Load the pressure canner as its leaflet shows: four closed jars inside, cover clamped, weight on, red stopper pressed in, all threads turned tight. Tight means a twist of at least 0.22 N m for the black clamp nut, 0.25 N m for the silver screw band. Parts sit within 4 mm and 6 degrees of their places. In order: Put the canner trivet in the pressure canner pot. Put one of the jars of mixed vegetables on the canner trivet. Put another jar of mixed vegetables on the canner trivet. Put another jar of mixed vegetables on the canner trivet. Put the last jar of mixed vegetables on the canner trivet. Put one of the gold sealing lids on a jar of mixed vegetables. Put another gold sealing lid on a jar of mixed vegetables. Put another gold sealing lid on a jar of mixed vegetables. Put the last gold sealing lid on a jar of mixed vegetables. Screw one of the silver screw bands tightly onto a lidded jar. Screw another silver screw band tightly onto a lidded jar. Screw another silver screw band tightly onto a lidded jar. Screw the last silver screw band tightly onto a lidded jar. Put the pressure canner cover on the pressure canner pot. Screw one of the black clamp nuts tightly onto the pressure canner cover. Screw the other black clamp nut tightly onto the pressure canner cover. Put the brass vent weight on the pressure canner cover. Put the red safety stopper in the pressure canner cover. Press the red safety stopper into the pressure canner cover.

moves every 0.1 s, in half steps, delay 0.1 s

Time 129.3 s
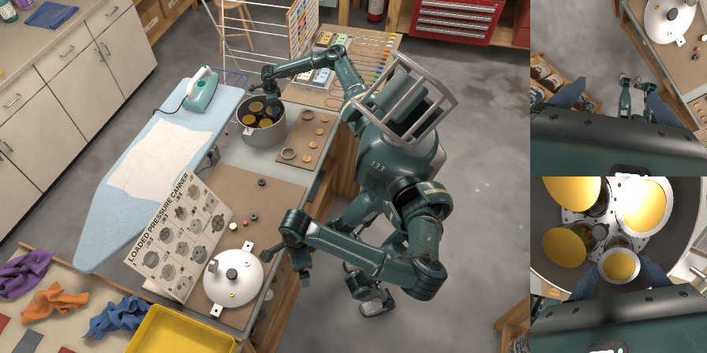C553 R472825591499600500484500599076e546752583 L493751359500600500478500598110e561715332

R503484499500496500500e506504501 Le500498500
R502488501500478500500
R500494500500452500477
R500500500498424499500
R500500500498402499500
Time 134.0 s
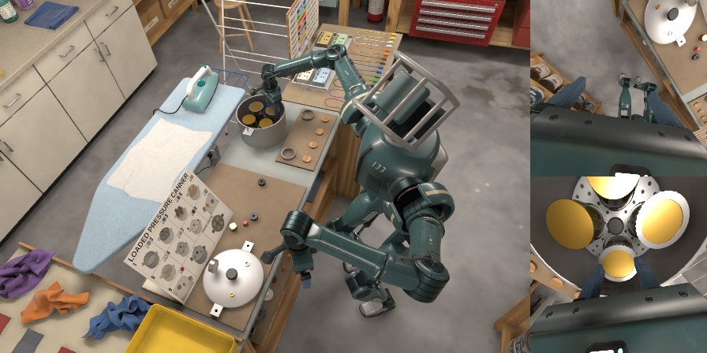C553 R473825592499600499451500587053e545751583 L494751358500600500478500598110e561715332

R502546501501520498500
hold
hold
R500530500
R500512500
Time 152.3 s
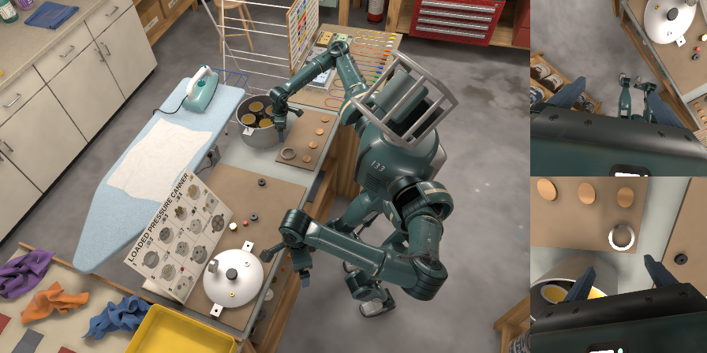C553 R485820545500600500496500400087e547748583 L493751359500600500478500598110e561715332

R510588492500486500500
R503568499
R500544500
R499522502
hold
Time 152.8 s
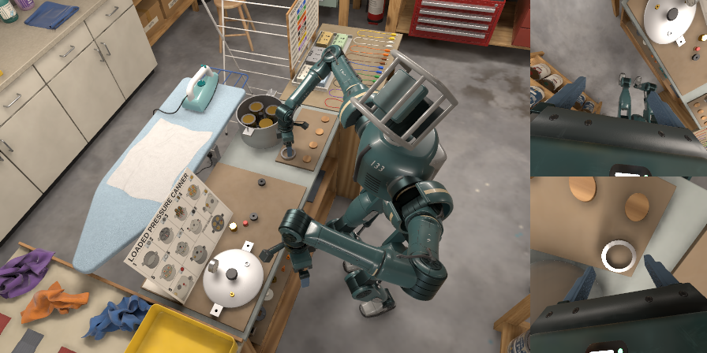C553 R488840542500600500513500401087e543752582 L493751359500600500478500598110e561715332

R500500500
hold
hold
R500518500
R501536498
R501540498
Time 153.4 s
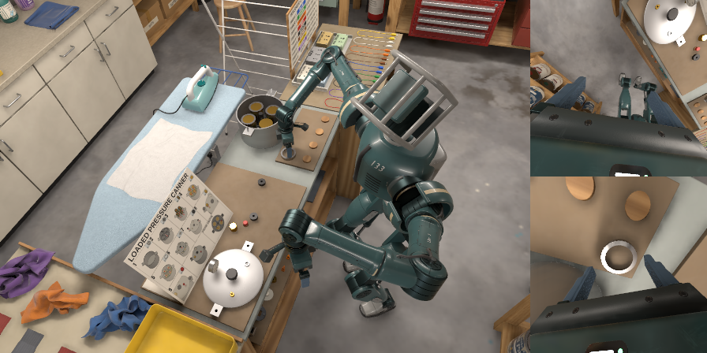C553 R488842542500600500513500401087e542753582 L493751359500600500478500598110e561715332

R500530500
R499516497
R500506500
hold
R502500501500498500475
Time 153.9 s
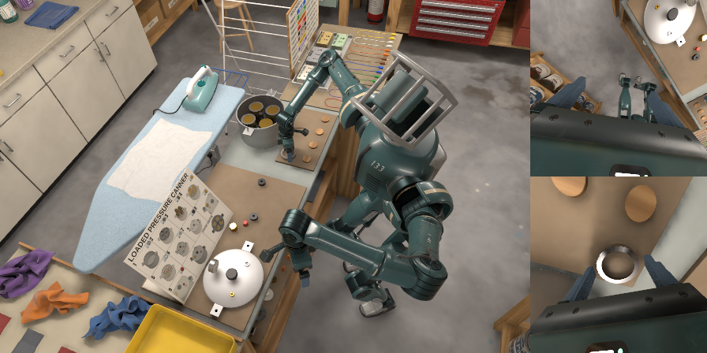C553 R488849542500600500513500401087e540756582 L493751359500600500478500598110e561715332

hold
R500500500
hold
hold
hold
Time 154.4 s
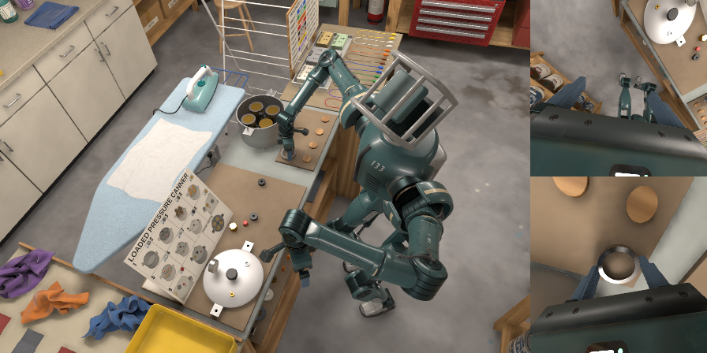C553 R488849542500600500514500401070e540756582 L493751359500600500478500598110e561715332

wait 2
R500474500
R500446500
R500420500
R499404502500498500500e532476508
R493398507500478500500
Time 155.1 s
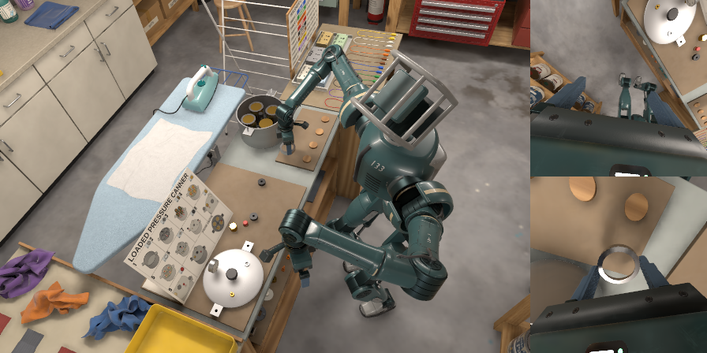C553 R488836542500600500514500401070e543751583 L493751359500600500478500598110e561715332

R486404515500452500500
R481426526501426498500
R474446534501406498500
R471462536501398498500
R471474536500396500500
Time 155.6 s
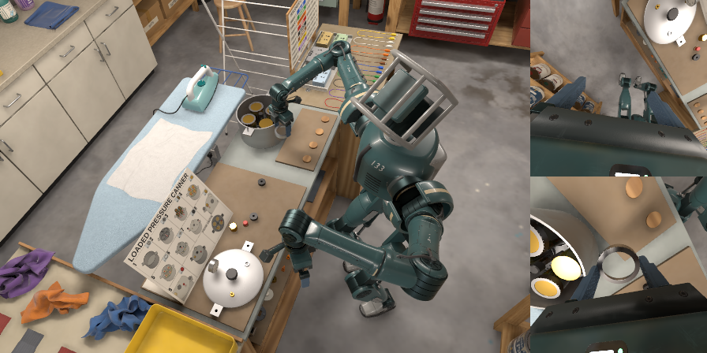C553 R483814548500600500569500428070e549748583 L493751359500600500478500598110e561715332

R471484536500394500500
R471488536500394500500
R471490536500394500500
R471492536500394500500
R471492536501394498500
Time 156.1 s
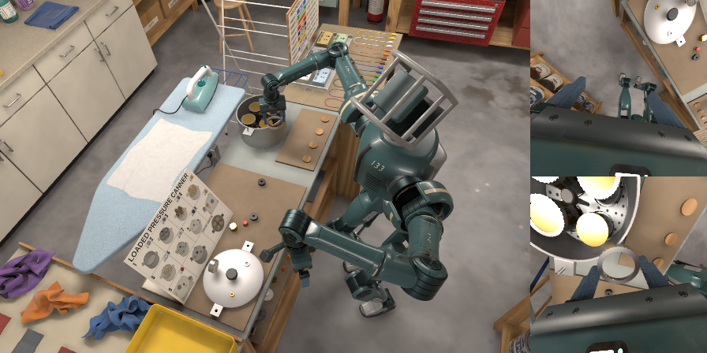C553 R475810558500600499598500518070e546749583 L493751359500600500478500598110e561715332

R471492536502394501500
R471492536502394501500
R471496536500396500500
R472512534500400500500
R477528530500412500500
